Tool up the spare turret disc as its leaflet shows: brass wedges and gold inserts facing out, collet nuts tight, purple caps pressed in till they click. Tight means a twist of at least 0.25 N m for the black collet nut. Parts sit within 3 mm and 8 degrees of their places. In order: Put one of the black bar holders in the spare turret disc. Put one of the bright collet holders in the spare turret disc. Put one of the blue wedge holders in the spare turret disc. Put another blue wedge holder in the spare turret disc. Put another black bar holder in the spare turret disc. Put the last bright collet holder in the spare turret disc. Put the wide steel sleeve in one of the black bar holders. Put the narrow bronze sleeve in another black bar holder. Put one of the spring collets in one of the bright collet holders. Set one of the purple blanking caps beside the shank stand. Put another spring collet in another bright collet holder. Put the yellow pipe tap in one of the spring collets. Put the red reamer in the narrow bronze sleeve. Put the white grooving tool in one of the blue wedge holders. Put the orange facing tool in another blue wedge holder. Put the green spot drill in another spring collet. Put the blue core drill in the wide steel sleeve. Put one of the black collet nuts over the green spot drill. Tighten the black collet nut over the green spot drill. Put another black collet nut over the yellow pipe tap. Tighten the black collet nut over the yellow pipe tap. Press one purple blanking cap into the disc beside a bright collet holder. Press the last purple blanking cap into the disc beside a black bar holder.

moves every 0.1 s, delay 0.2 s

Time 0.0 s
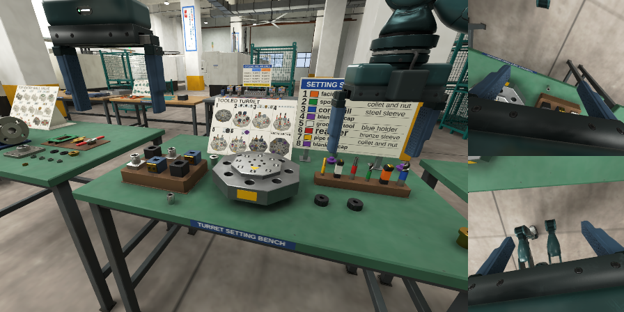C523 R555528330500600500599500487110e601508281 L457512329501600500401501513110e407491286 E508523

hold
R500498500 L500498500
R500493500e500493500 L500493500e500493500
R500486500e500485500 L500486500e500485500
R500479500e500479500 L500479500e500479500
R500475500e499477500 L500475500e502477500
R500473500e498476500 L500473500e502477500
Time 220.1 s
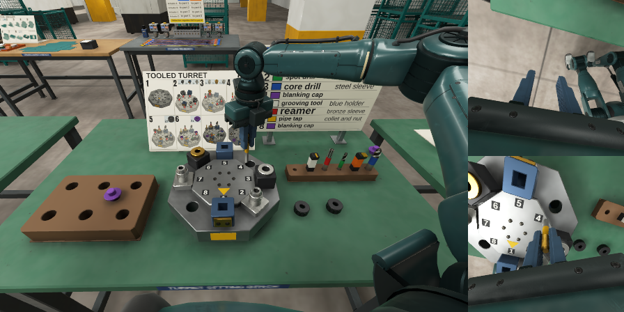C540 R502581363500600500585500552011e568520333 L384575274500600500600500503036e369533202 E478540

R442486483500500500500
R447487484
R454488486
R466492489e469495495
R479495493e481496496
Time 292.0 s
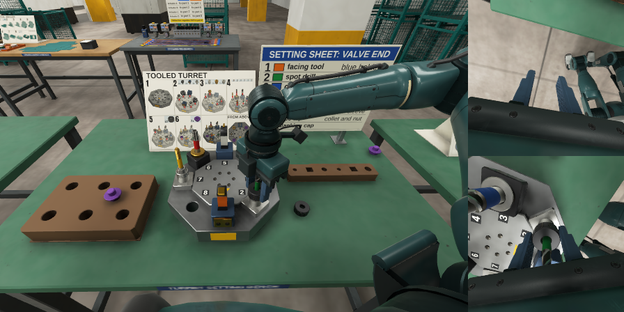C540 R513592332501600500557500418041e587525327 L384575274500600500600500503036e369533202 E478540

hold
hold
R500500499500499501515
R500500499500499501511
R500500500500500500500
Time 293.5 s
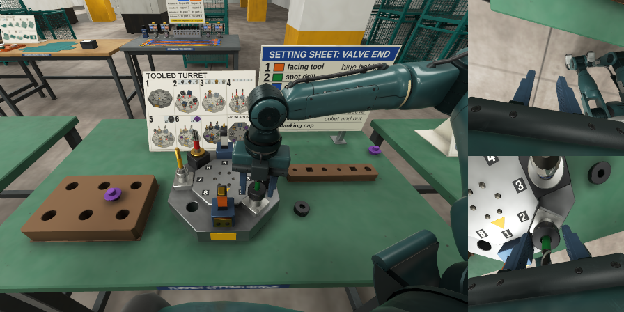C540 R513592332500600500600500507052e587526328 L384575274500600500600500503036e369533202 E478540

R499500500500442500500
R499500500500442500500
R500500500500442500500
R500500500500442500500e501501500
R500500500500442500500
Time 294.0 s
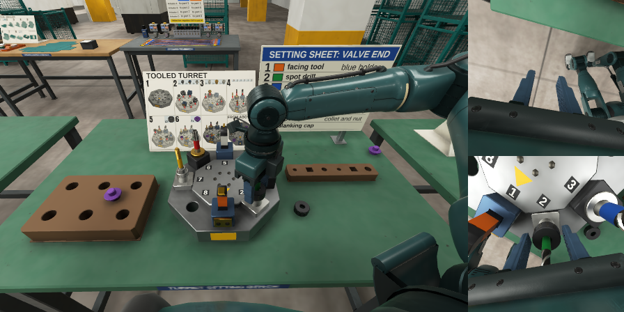C540 R513592332500600500543500590052e587527328 L384575274500600500600500503036e369533202 E478540

R500500500500442500500
R500500500500442500500e502501500
R500500500500442501500
R500500499500442500500
R500500499500442500500e501500500
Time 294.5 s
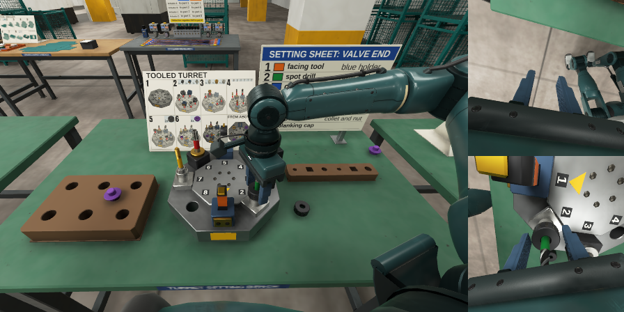C540 R513592332500600500442500582052e587528328 L384574274500600500600500503036e369533202 E478540

R500500500500442500500
R500500500500442501500
R500500500500443500500
R500500500501443500500e501500500
R500500500500442500500
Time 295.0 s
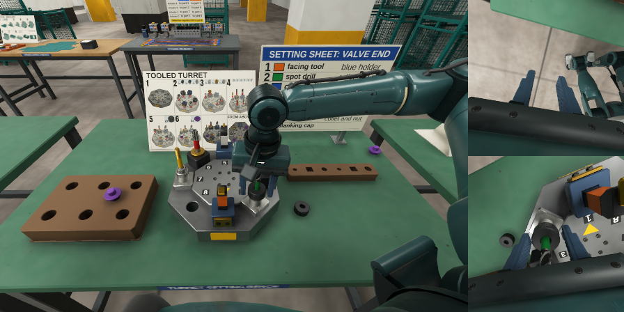C540 R513592332500600500400500490052e587530328 L384574274500600500600500503036e369533202 E478540

R500500500500443500500
R500500500500449500500e501501500
R501500500500458501460
R500500500500475500460
R500500500500491500460
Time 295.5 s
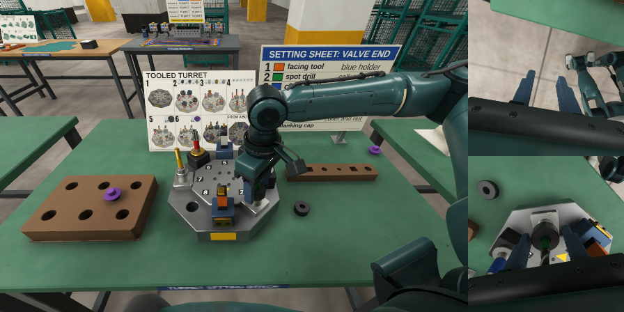C540 R513592332500600500450500414048e587530328 L384575274500600500600500503036e369533202 E478540

R499500499500498500460
R499500499500503500500
R499500499500517500500
R499500499500533500500
R499500499500546500500e500496500
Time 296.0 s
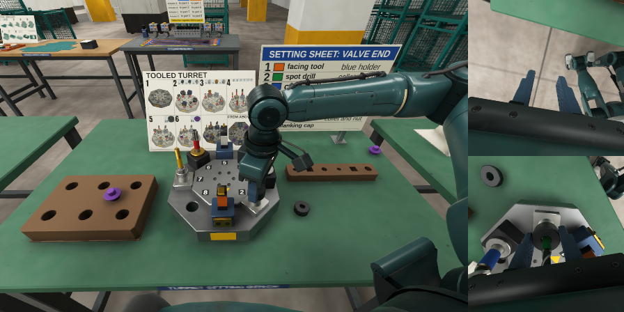C540 R513592332501600500449500414041e587530328 L384574274500600500600500503036e369533202 E478540

R499500500500555500500
R499500500500558500500
R499500500500559500500e500498500
R500500500500559500500
R500500500500558500500
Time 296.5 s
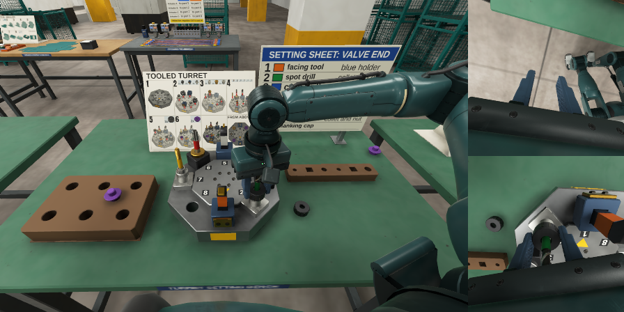C540 R513592332500600500400500492041e587530328 L384575274500600500600500503036e369533202 E478540

R500500500500558500500e498498500
R500500500500558500500
R500500500500558500500e498497500
R500500500499558500500
R500500500499558500500e499497500
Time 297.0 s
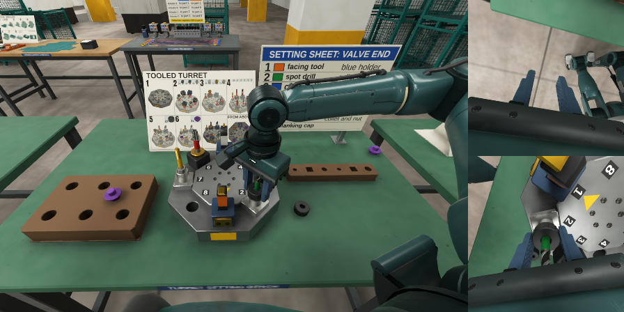C540 R513592332500600500444500583041e587528328 L384575274500600500600500503036e369533202 E478540

R501500500500558500500
R501500500499558500500e500496499
R501500499499558500500
R500500499499558500500
R500500499499558500500e499497500
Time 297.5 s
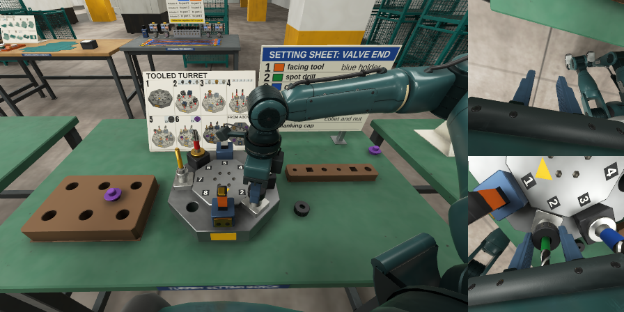C540 R513592332500600501544499590041e587527328 L384575274500600500600500503036e369533202 E478540

R500500499499558500500
R500500499499558500500
R500500499500558500500e499498500
R500500498500558500500
R500500498500558500500
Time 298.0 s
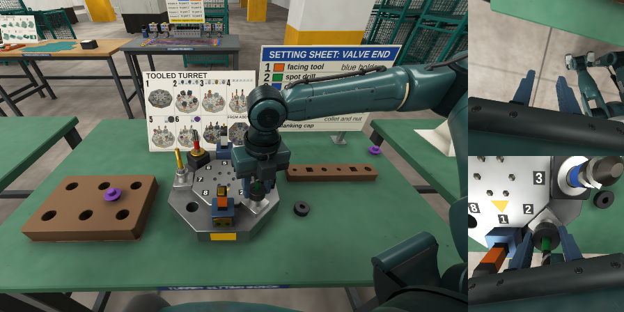C540 R513592332501600500600499506041e587526328 L384575274500600500600500503036e369533202 E478540

R500500498500557500500e501496499
R500500498500551500500
R499500498500542500500
R499500499500525501500
hold
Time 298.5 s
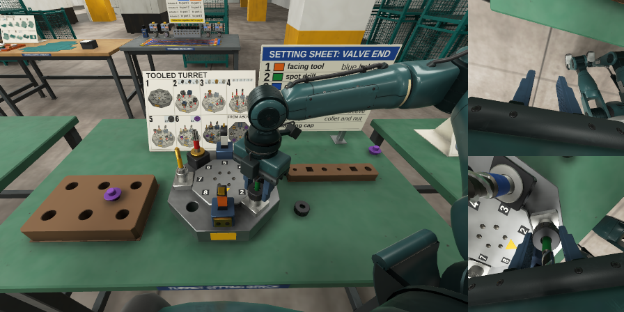C540 R513592332501600501563500422041e586525327 L384575274500600500600500503036e369533202 E478540

hold
R499500499500500500500
hold
hold
R499500499500499500514
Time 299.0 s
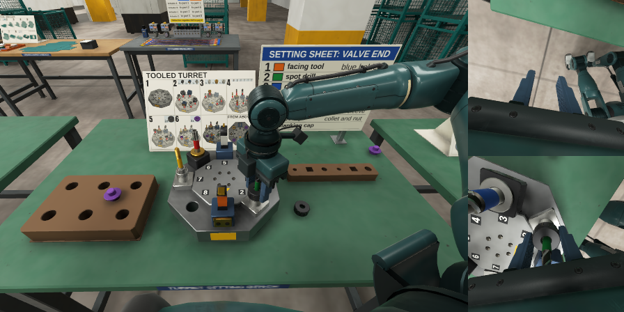C540 R513592332501600500556500417041e587525327 L384574274500600500600500503036e369533202 E478540

R499500499500499500511
hold
R500500500
R500500500500497501500
R500500500500483501500
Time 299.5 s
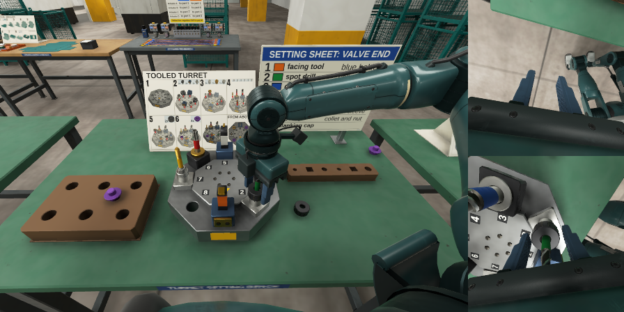C540 R513592332501600500557500417052e586525328 L384575274500600500600500503036e369533202 E478540

R500500500500468500500e500499500
R500500500500454500500
R500500501500446500500
R500500501500443500500e501501500
R500500501500442500500
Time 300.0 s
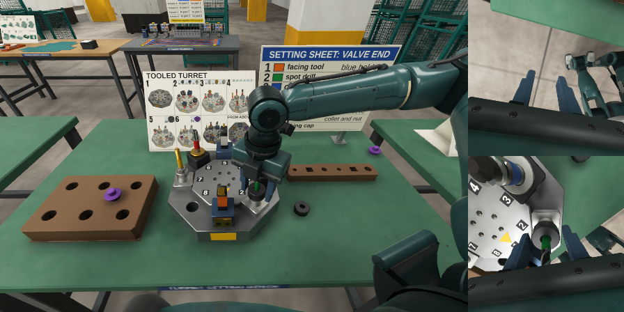C540 R513592332500600500594500466052e587526327 L384575274500600500600500503036e369533202 E478540

R500500500500442500500
R500500500500442500500
R500500500500442500500e498501501
R499500500500442500500
R499500500501442500500
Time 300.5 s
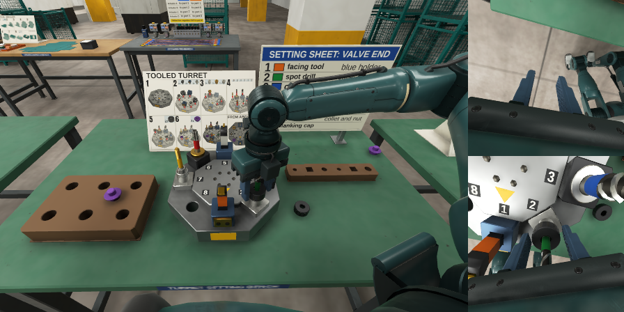C540 R513593332500600500576500565052e587527328 L384575274500600500600500503036e369533202 E478540

R500500500500442500500e500501500
R500500499500442500500
R500500499500442500500
R500500500500442500500e501501500
R500500500500443500500
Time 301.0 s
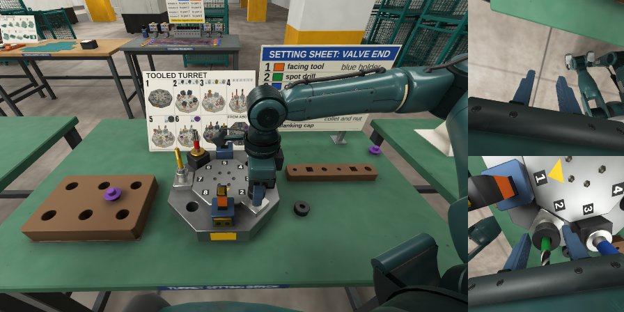C540 R513592332500600500481500598052e587528328 L384575274500600500600500503036e369533202 E478540

R500500500500442500500
R500500499500442500500e502501500
R500500500500442500500
R500500500500442501500
R500500500500442500500e501501500
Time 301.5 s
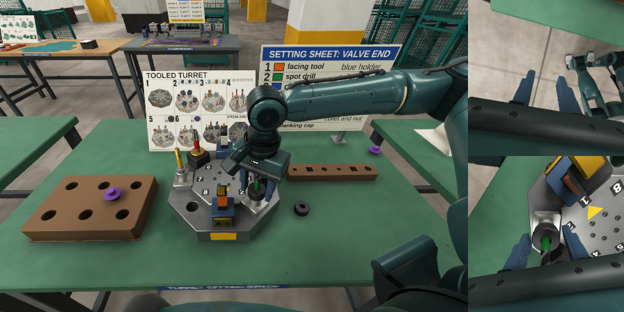C540 R513592332501600500405501532052e587529328 L384574274500600500600500503036e369533202 E478540

R500500500500442500500
R500500500500442500500
R501500500500444501500e502501499
R501500500500449501500
R500500500500458500460
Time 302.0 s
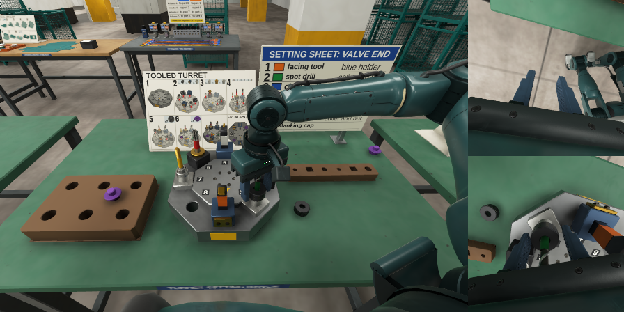C540 R513592332500600500425500434052e587530328 L384575274500600500600500503036e369533202 E478540

R500501500500475500460
R500500500500491500460
R499500499500499500460
R499500499500503500500
R499500499500517500500
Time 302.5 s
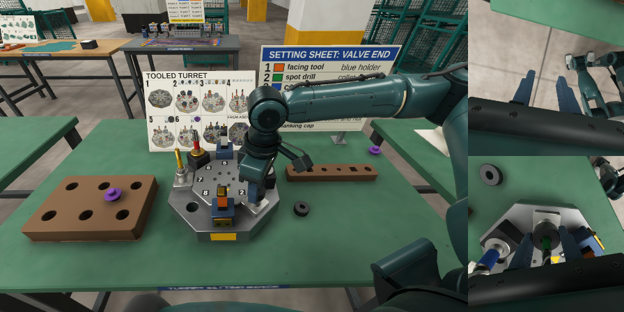C540 R513593332500600500457500410041e587531328 L384575274500600500600500503036e369533202 E478540

R500500499500533500500
R499500499500546500500e500497500
R499500499500554500500
R499500499500558500500e498496500
R499500499500559500500
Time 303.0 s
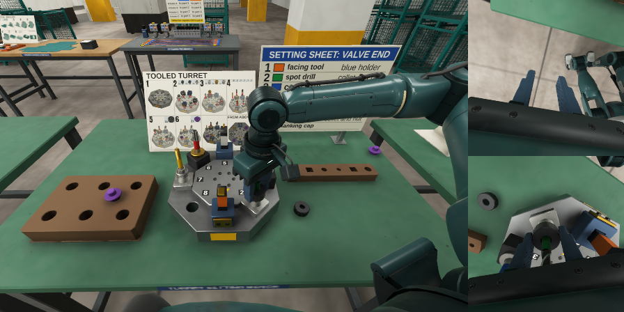C540 R513593332500600500413500451041e587530328 L384575274500600500600500503036e369533202 E478540

R499500499500559500500
R499500499500559500500e500496500
R500500499499559500500
R500500499499559500500
R500500499499558500500
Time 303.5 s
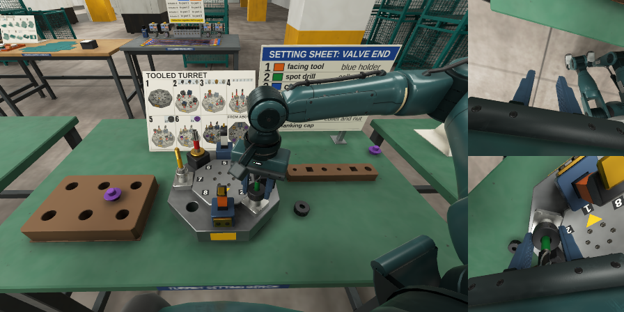C540 R513593332500600500415500552041e587529328 L384575274500600500600500503036e369533202 E478540

R500500499499558500500e498497500
R500500499499558500500
R500500499499558500500
R500500499499558500500e498498500
R500500499499559500500
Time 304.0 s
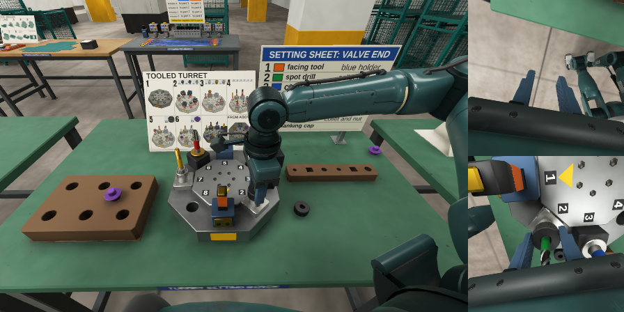C540 R513593332500600501503499600041e587528328 L384575274500600500600500503036e369533202 E478540

R500500499499559500500e498497500
R500500499499558500500
R500500499499558500500
R500500499499558500500e501495499
R500500499500558500500
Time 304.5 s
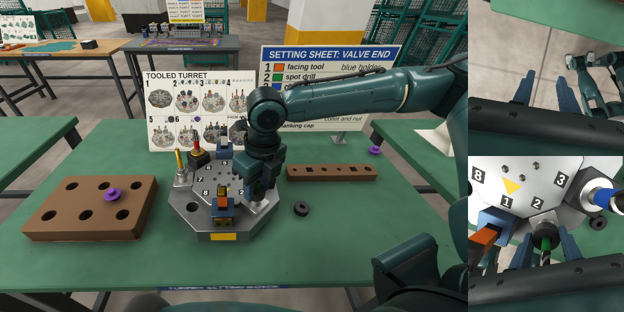C540 R513593332501600501589499546041e587527328 L384575274500600500600500503036e369533202 E478540

R500500499500558500500
R500500499500558500500
R500500499500557500500e499497500
R500500499500551500500
R500500499500542500500
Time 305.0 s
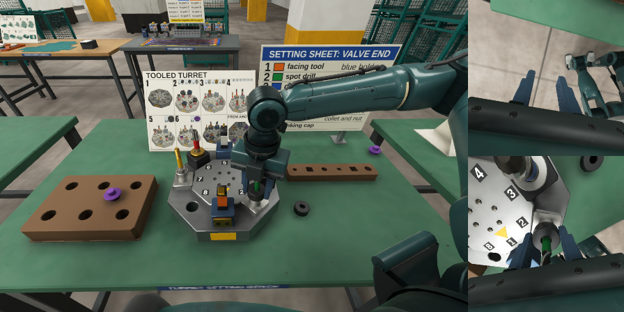C540 R513593332501600500584500446041e586525328 L384575274500600500600500503036e369533202 E478540

R500500499500525500500
hold
hold
hold
R500500499500500500514
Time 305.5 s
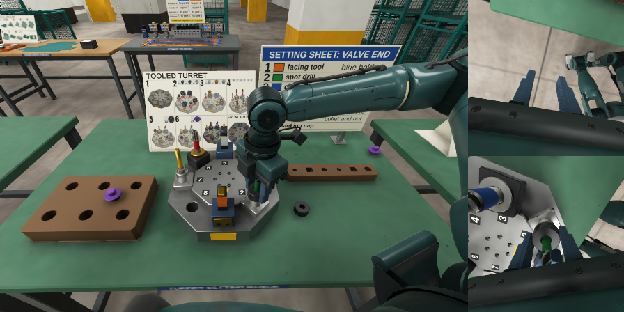C540 R513593332501600500556500417041e586525328 L384575274500600500600500503036e369533202 E478540

R500500499500500500511
hold
hold
R500500500500490500500
R500500500500475500500e499499500
R500500500500460500500
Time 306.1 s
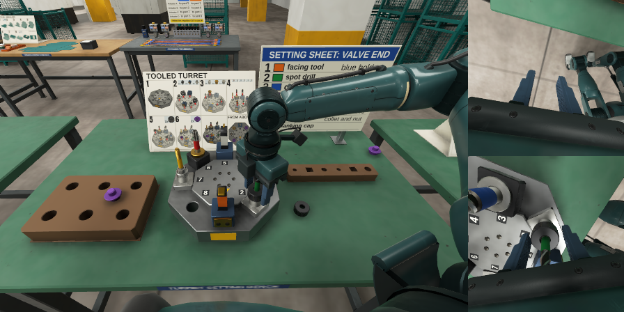C540 R513593332501600500557500418052e586526328 L384575274500600500600500503036e369533202 E478540

R499499501500449501500
R500500501500444501500e502502499
R500500500500443500500
R500500500500442500500
R499500500500442500500e499501501
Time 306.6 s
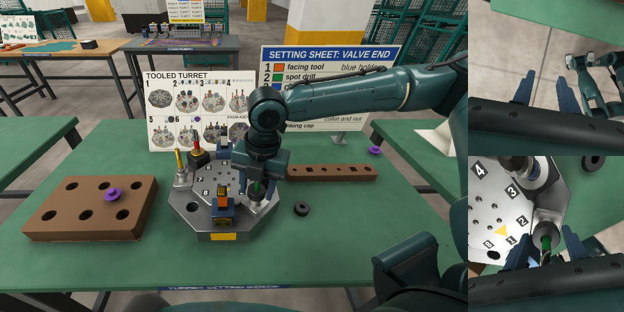C540 R513593332500600500599500486052e587526328 L384575274500600500600500503036e369533202 E478540

R500500500500442500500
R500500500501442500500
R500500500500442500500e501501500
R500500500500442500500
R499500500500442500500
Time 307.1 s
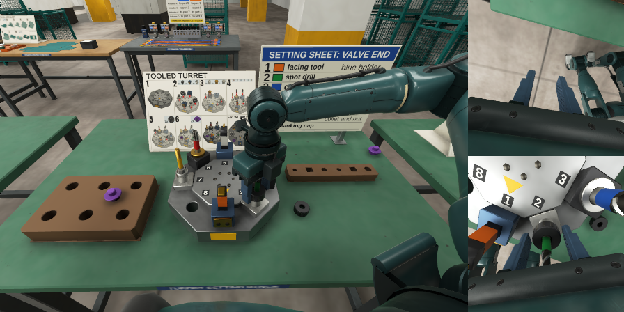C540 R513593332500600500561500580052e587527328 L384575274500600500600500503036e369533202 E478540

R500500500500442500500
R500500500500442500500e500500500
R500500500500442500500
R500500499500442500500
R500500499500442500500e502500500
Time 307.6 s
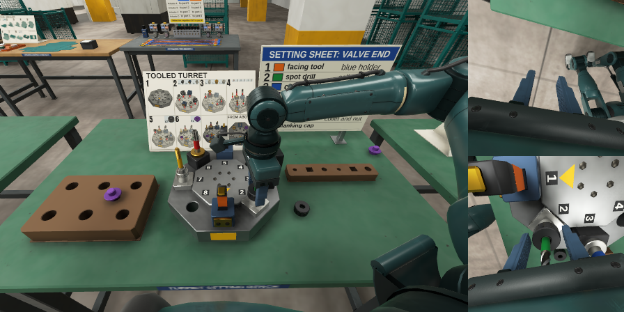C540 R513593332500600500461500592052e587528328 L384574274500600500600500503036e369533202 E478540

R500500500500442500500
R500500500500442500500
R500501500500442500500
R500500500500442501500e503500499
R500500500500443501500
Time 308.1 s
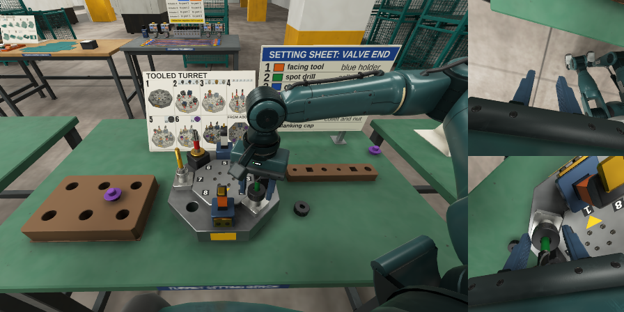C540 R513593332501600500401501511052e587530328 L384575274500600500600500503036e369533202 E478540

R500500500500443500500
R500500500500446500500
R500500500500452500500e501500500
R501500500500466500460
R500500500500484500460
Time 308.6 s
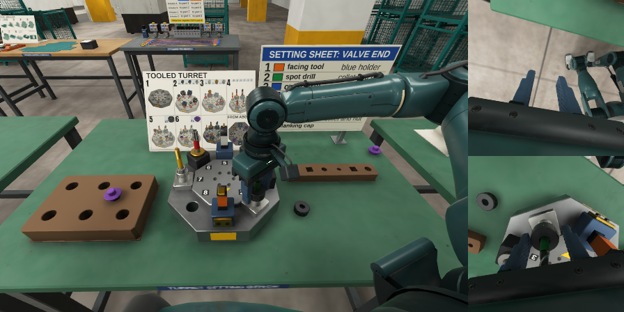C540 R513593332501600500438500422052e587530328 L384575274500600500600500503036e369533202 E478540

R500500500500496500460
R500500499500500501460
R500500499500500501490
R499500499500500500490
R499500499500509500490
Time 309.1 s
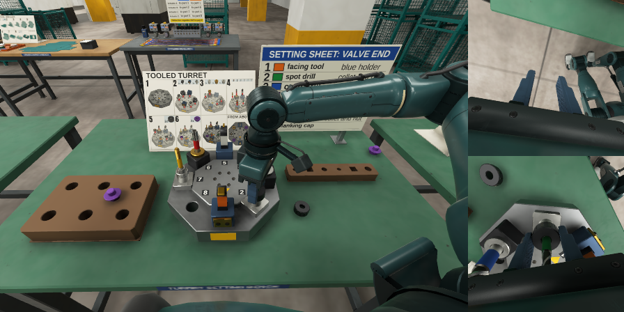C540 R513593332500600500457500410041e588530328 L384575274500600500600500503036e369533202 E478540

R499500499500525500500
R499500499500541500500e500497500
R499500499500552500500
R499500499500557500500
R499500499499558500500e499497500
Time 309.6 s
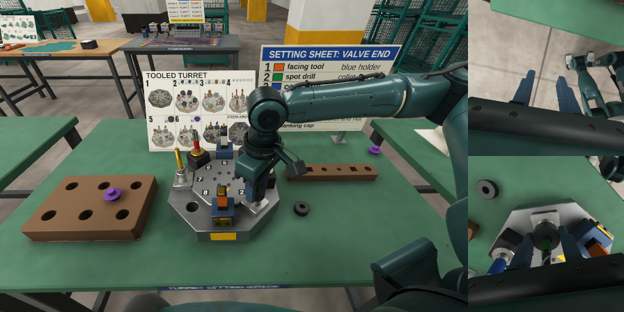C540 R513593332500600500425500434041e587530328 L384575274500600500600500503036e369533202 E478540

R499500499499559500500
R499500499500559500500
R499500499500559500500
R499500499500559500500e500497500
R499500499499559500500
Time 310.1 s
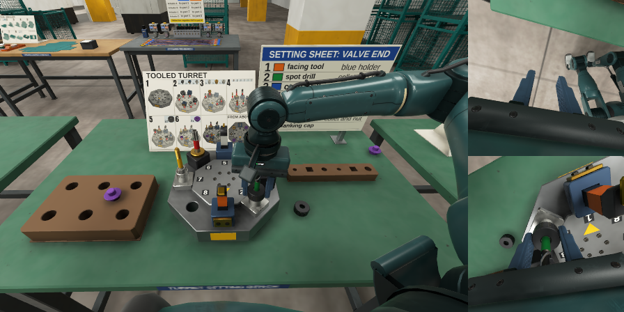C540 R513593332500600500405500533041e587529328 L384575274500600500600500503036e369533202 E478540

R500500499499558500500
R500500499499558500500e498498500
R500500499499559500500
R500500499499559500500
R500500499499558500500e498497500
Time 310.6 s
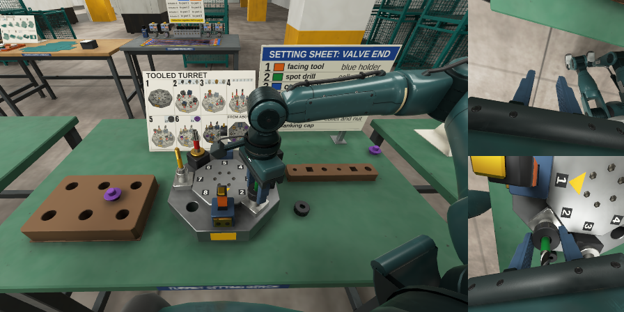C540 R513593332500600501482499598041e587528328 L384575274500600500600500503036e369533202 E478540

R500500499499558500500
R500500499499558500500
R500500499499558500500e499498500
R500500499499558500500
R500500499500558500500
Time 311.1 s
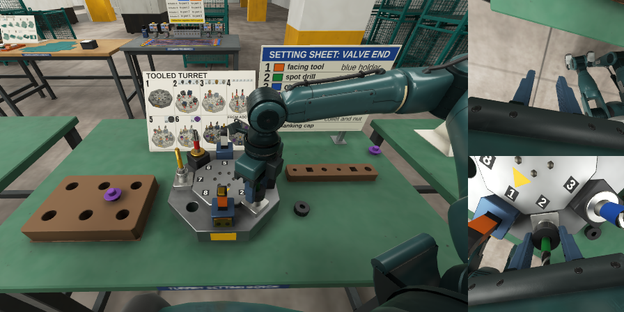C540 R513593332501600501577499564041e587527328 L384575274500600500600500503036e369533202 E478540

R500500499500558500500e501495499
R500500498500558500500
R500500498500558500500
R500500498500555500500
R500500499500549501500e500497499
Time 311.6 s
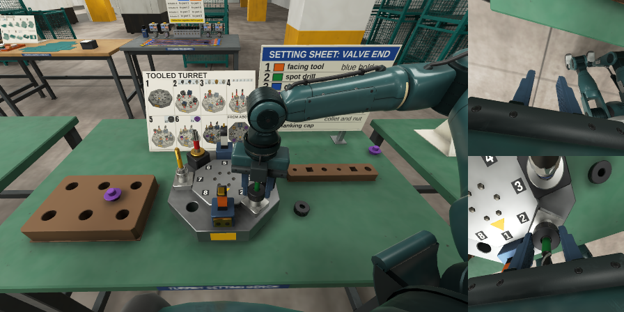C540 R513593332501600501594499465041e586526328 L384575274500600500600500503036e369533202 E478540

R500500500500535500500
R501500500499517499500
hold
R501500500500503500500
hold
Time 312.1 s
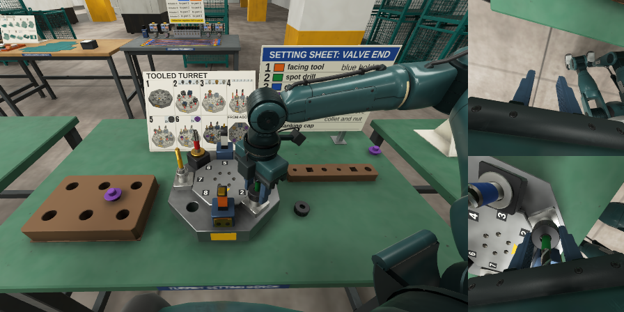C540 R512593332500600500558500419041e586525328 L384575274500600500600500503036e369533202 E478540

hold
R501500500500509500500
R501500500500516500500
R502500500500519499500
R502501500500518499500
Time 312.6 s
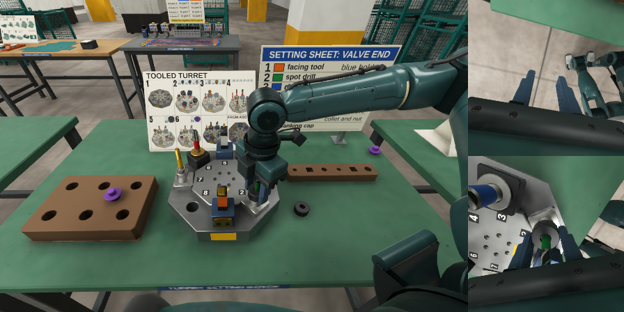C540 R512593332500600500552501414042e587525328 L384575274500600500600500503036e369533202 E478540

R501500500500512500500
hold
hold
R501500499500501500515
R501500499500501500513
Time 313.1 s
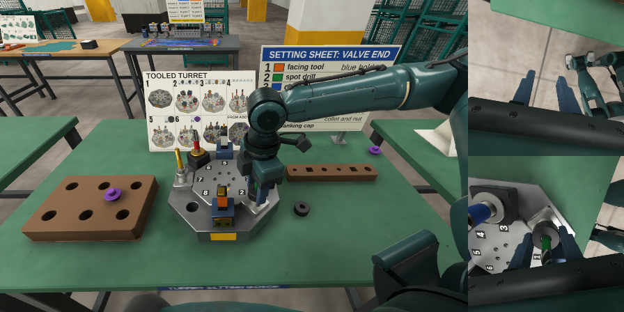C540 R513593332500600500534500406042e586525328 L384575274500600500600500503036e369533202 E478540

hold
hold
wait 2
R500499500
R499494500
R499487500
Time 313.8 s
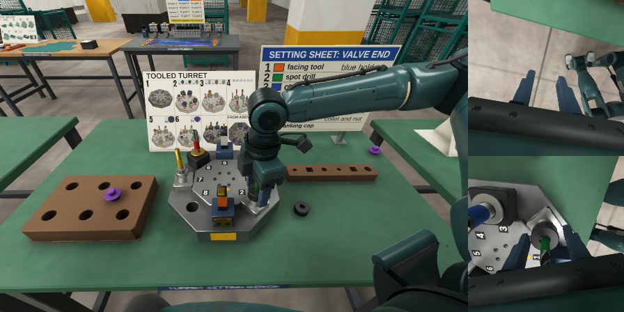C540 R513593332500600500533500406055e587525327 L384575274500600500600500503036e369533202 E478540

R500476500
R500465501
R500459501e501481494
R502458501500498499500
R512467503500491499500
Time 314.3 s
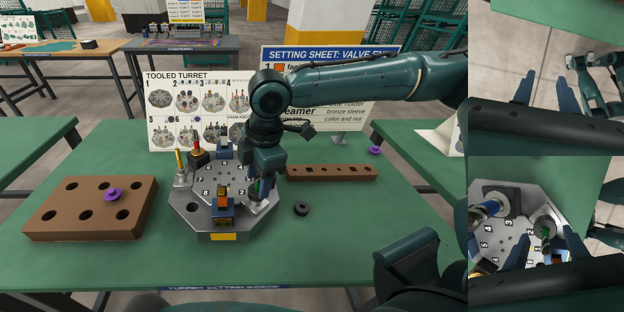C540 R513581332500600500533501406055e588520326 L384575274500600500600500503036e369533202 E478540

R525479506500483500500
R541494511499473500500
R551504514500465500500
R556510515500461500500
R556510515500461500500
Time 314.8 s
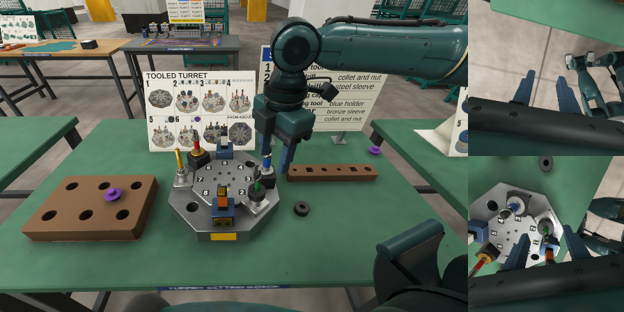C540 R525570335500600500560500420055e601523317 L384575274500600500600500503036e369533202 E478540

R552509514500463499500
R547508512501467499500
R534506509501476499500
R521504506500485499500
R509502503500492499500
